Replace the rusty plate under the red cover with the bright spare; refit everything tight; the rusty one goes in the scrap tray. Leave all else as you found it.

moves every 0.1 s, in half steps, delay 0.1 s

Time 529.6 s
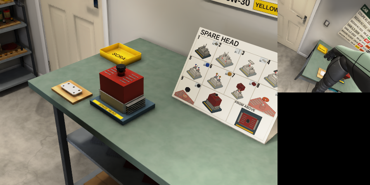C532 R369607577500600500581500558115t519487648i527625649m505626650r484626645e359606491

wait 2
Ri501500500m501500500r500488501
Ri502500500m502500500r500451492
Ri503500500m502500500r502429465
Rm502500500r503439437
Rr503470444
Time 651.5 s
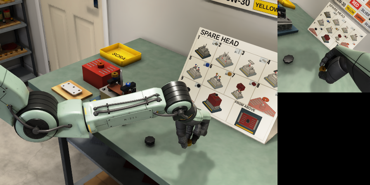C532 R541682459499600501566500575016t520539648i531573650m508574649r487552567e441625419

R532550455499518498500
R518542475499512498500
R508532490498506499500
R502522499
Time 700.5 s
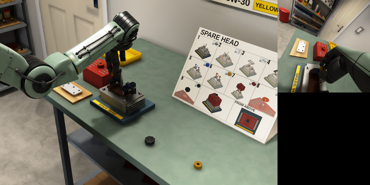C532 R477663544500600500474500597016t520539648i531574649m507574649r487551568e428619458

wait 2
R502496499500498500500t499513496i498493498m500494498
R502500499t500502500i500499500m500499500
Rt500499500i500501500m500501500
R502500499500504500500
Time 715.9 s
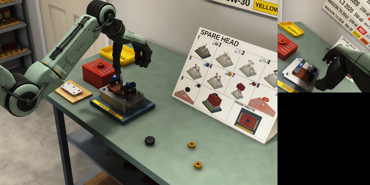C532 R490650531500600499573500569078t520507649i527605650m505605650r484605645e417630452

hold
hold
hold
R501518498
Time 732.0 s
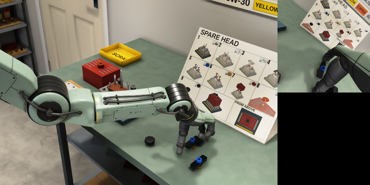C532 R545691475500600500573500569115t519488648i530623650m508625650r487548584e445619429

hold
hold
hold
R500476500
R498450501500498500500
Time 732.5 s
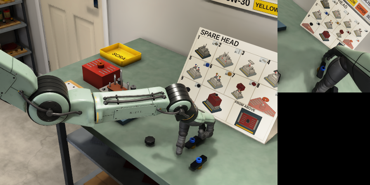C532 R545689475500600500573500569115t519487647i530625649m508625650r486548580e444620429

R497434503500486500500
R492426508500474500500
R482424517500468500500
R472428526501464502500
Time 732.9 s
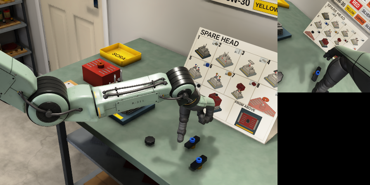C532 R543673477501600500560499580115t519487647i530625649m508626650r486548580e445619428

R462436537501462502500
R454442545501462502500
R447454551499462502500
R445460552499462502500
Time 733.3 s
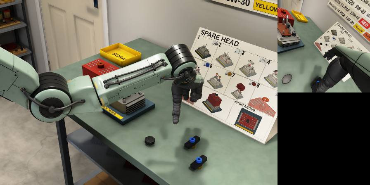C532 R533661487501600500535500594115t519487647i530625649m508626650r486548580e446618431

R444466554501462502500
R442470556501462502500
R439476557501462502500
R439480557501464502500
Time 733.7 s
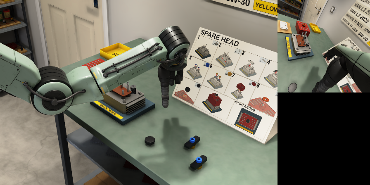C532 R520654499501600500507500600115t519487647i530625649m508626650r486548580e445616437

R437482560501464502500
R439482559501462502500
R439482557501462502500
R440482557501464502500
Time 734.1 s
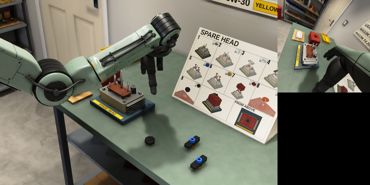C532 R506650512501600500479500598115t519487647i530625649m508626650r486548580e444614445

R439486557501464502500
R439488559501462502500
R439490559500462500500
R439494557500464500500
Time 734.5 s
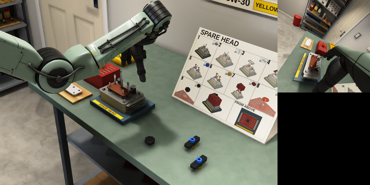C532 R493647525501600500452500588115t519487647i530625649m508626650r486548580e442610454

R443500552501468502500
R453506543501472502500
R468514529500480500500
R482518517500486500500
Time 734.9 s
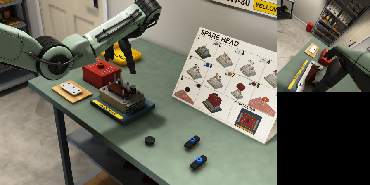C532 R482649534500600500434500575115t519487647i530625649m508626649r486548580e440606462

R493512506501492502500
hold
hold
R500500500
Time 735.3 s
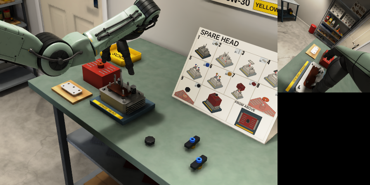C532 R482650535500600500431500573115t519487647i530625649m508626649r486548580e441605463

hold
hold
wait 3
R500504500
R500524500
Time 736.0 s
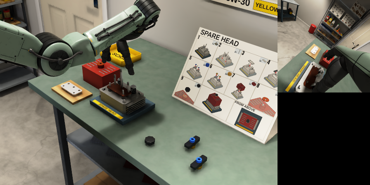C532 R482651535500600500431500573115t519487647i530625649m508626649r486548580e441605463

R498550501
R498572501
R500582500t500506501i500495501m500497500
R500576500t500509501i500491501m500494500
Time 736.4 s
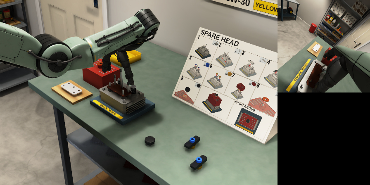C532 R481665535499600500431500573115t519488648i530624649m508625649r486548580e440606462

R502562499m500491500
R502540499t500506500i500495500m501490500
R500524500t500505500i500495500m501494500
Rt500501500i500499500m500499500
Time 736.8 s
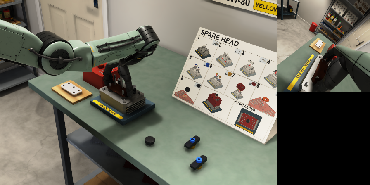C532 R482675535499600500431500573099t519497648i530615650m508616649r486548580e441604463

R499504498t500511502i500495501m500495501r500500498
Rt501521502i500491501m499490500r500500496
R500502500t501529501i500486502m500487500
Rm500487500r500500496
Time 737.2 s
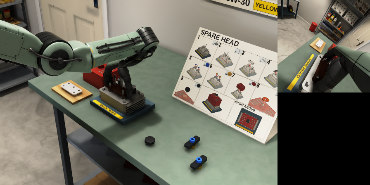C532 R482676535500600500431500573096t519499649i531614650m508615650r486548577e441604463

Ri499486501m500486499r500500497
R500500500m499486500r500500497
R500490500r500501497
R500474500r500501497
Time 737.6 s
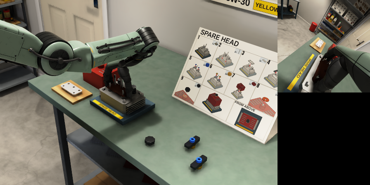C532 R481675535500600500431500573096t519499649i530614650m508614650r486549573e441605463

R500452500
R500434500r500501497
R500424500
R498424501
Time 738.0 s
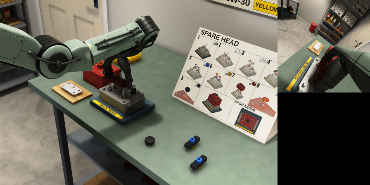C532 R482662535500600500431500573096t519499649i530614650m508614650r486550569e440606462

R498432501r500501498
R501444502
R500454508500506500500
R497460521500512500500
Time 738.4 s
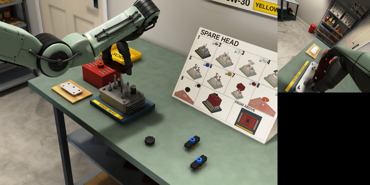C532 R482649536500600501433500574096t519499649i530614650m508614650r486551567e440605463

R496476547498516501500
R496494571500520500500
R494512586500522500500
R494524588500524500500
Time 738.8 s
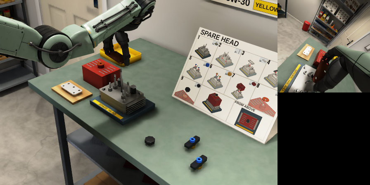C532 R481647550500600499444500583096t519499649i530614650m508614650r486551567e440599470

R495534574502522499500
R496540557503520497500
R500538533503516497500
R500530516502510499500
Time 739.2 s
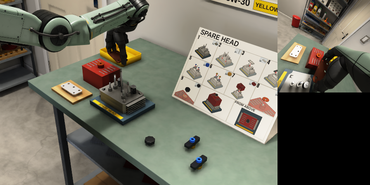C532 R480655563500600499457500590096t519499649i530614650m508614650r486551567e438593476

R500520506502506499500
hold
hold
hold
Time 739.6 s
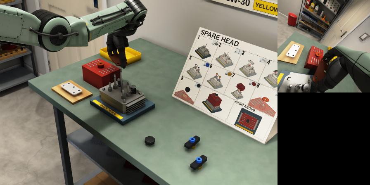C532 R480658564500600500460500592096t519499649i530614650m508614650r486551567e438593476

B502500501
B509500505
R502500499 B519500511
B528500517
